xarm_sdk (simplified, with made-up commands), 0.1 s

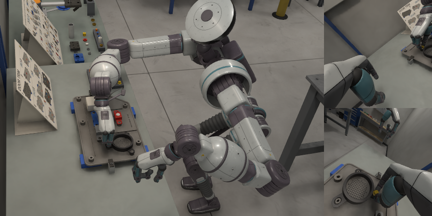R 651 346 76, 0 0 -100, -4 100 0, 0, tips 19 44 153, 24 73 155, 9 56 79. L 518 665 194, 1 -1 -100, -100 2 -1, 29, tips 22 -24 153, 22 -93 155, 9 -54 92. Base. Camera 717 1616 1348, -17 -75 -64, -98 14 10
right.set_servo_cartesian([651.1, 345.9, 76.1, 179.9, -0.3, -177.6])
right.set_gripper_position(3)
right.move_thumb(19.0, 43.6, 152.8)
right.move_index(24.0, 73.1, 154.7)
right.move_middle(8.9, 55.6, 79.1)
left.set_servo_cartesian([518.1, 664.7, 194.2, -179.4, -0.7, -91.4])
left.set_gripper_position(207)
left.move_thumb(21.6, -24.0, 153.1)
left.move_index(21.6, -92.5, 154.8)
left.move_middle(8.8, -54.2, 92.4)
base.move(0.0, 0.0, 0.0)

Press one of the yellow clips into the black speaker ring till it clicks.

right.set_servo_cartesian([651.7, 345.2, 74.4, 180.0, -0.3, -177.6])
right.set_gripper_position(5)
right.move_thumb(19.0, 42.6, 152.8)
right.move_index(24.2, 71.9, 153.4)
right.move_middle(8.9, 56.3, 79.6)
left.set_servo_cartesian([518.4, 664.8, 193.8, -179.4, -0.7, -91.4])
left.move_thumb(21.3, -23.7, 153.1)
left.move_index(21.6, -92.1, 154.1)
left.move_middle(8.8, -54.3, 92.6)
base.move(0.0, 0.1, 0.0)
